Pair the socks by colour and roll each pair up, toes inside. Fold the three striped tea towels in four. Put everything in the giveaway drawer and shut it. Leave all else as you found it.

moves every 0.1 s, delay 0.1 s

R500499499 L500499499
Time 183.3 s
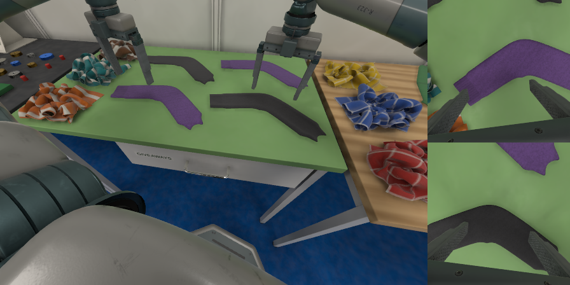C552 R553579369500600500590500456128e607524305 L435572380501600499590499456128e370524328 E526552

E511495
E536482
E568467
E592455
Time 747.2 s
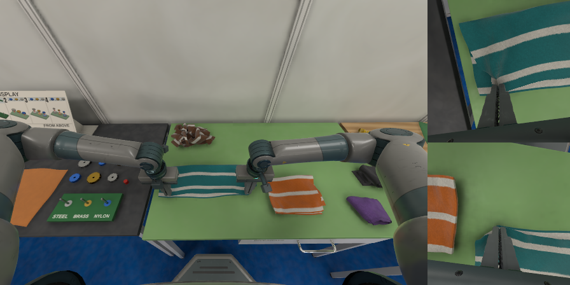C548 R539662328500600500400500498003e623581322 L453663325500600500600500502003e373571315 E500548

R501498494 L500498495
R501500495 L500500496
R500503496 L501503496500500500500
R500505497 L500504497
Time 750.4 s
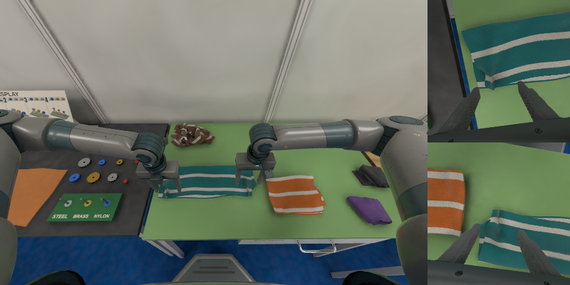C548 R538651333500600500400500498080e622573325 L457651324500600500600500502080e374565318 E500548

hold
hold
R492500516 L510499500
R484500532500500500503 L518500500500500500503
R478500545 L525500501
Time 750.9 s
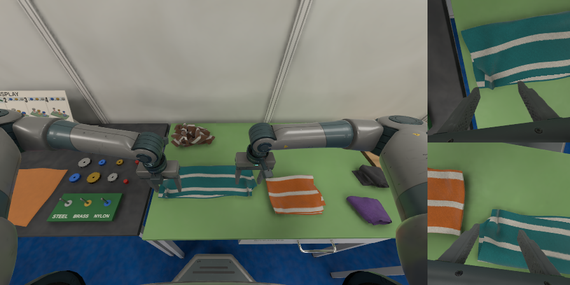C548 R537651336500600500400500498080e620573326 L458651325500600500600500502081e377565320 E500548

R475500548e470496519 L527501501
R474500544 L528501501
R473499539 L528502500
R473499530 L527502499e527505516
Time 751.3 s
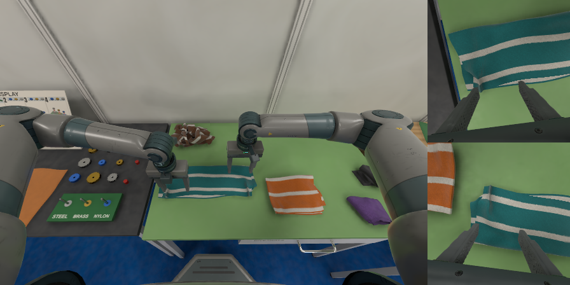C548 R529651350500600499400500498083e610572332 L466652325500600500600500502083e385567325 E500548

R473500523501500500503 L527502500500500500503e526502516
R472502515 L527502500
R470503509 L528503501
R467505504 L529505501
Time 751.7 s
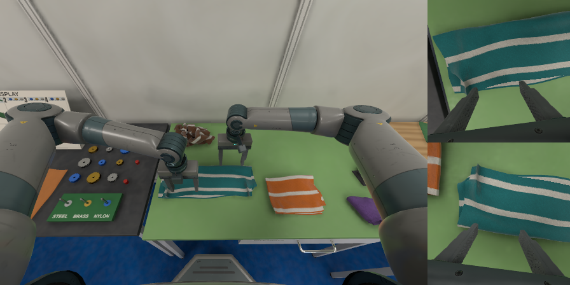C548 R522651357501600499400501498086e602573335 L474652325500600500600500502086e392568329 E500548

R465507502 L530506501
R464509502 L530507500
R465510502 L529508500
R466511501 L527509500
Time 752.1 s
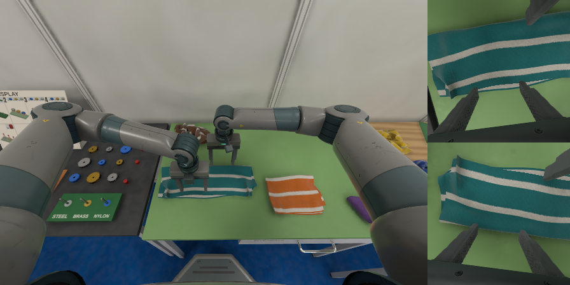C548 R509654359501600499400501498086e589576339 L484655326499600500600501502086e403571334 E500548

R469511500 L524509501
R474511500 L521509500
R480510500 L517509500
R486509499 L513508500
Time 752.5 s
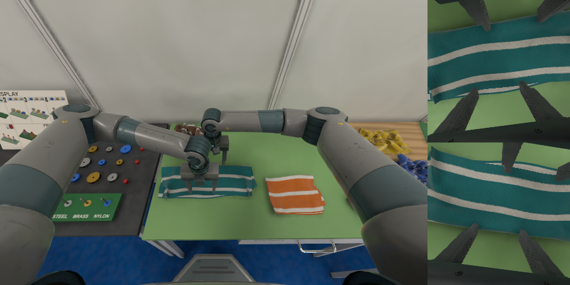C548 R500658359501600499400501498086e580578340 L492658327499600500600501502086e411574336 E500548

R489508499 L510508500
R492508499 L508507500
R493507498 L506507500
R495507498 L505507500
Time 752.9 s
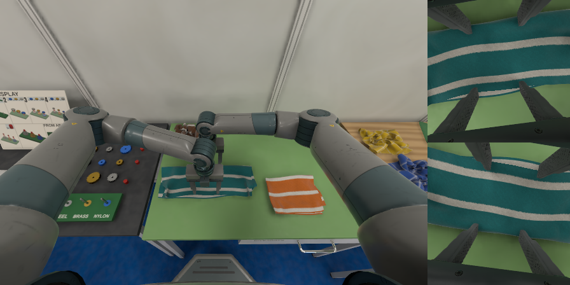C548 R496661359501600500400501498086e577580340 L495661327499600500600501502086e413577336 E500548

R496507497501500501497 L505507500
R497507497 L504507500
R499507496500500500500 L503506500
hold
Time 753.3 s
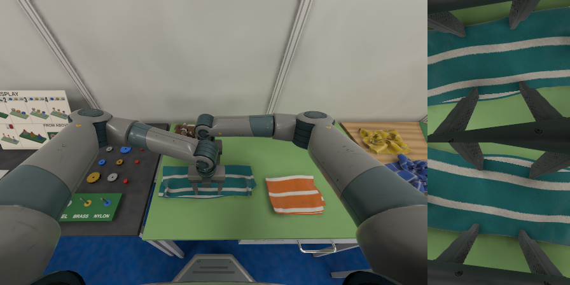C548 R495663359500600500400500498083e577582340 L496663327500600500600500502086e415578337 E500548

hold
L500500499
R500499499500500500503
R500499499500500500503
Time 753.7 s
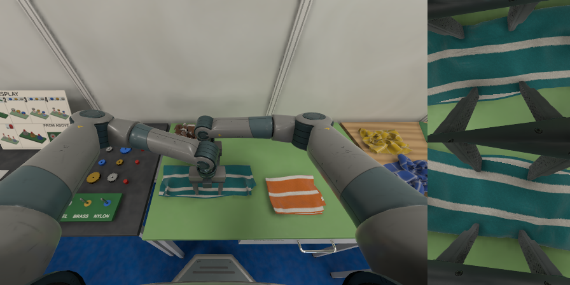C548 R495664358500600500400500498084e576582339 L497664327500600500600500502086e415579336 E500548

hold
R500499499501500500497
hold
hold
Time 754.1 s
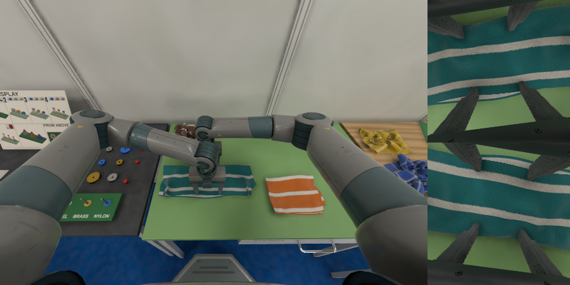C548 R495664358500600500400500498083e576582339 L497664327500600500600500502086e415579336 E500548

R501499499500500500500
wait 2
R500499499500500500503
hold
R500500499500500500497 L500500499
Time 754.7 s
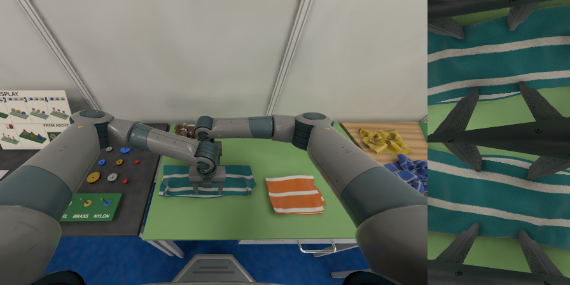C548 R495664358500600500400500498086e576582339 L497664327500600500600500502086e415579336 E500548

R500502499 L500502499
R500504499 L500504499
R500505499 L500505499
R500505499 L500505499500501500497
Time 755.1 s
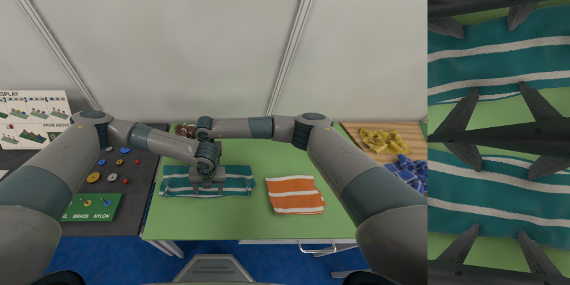C548 R495665358500600500400500498083e576583339 L497665327500600500600500502086e415579336 E500548

L500505499
R500505499500500500503 L500505499500500500500
R500504499 L500504499
R500504499500500500493 L500504499500500500492
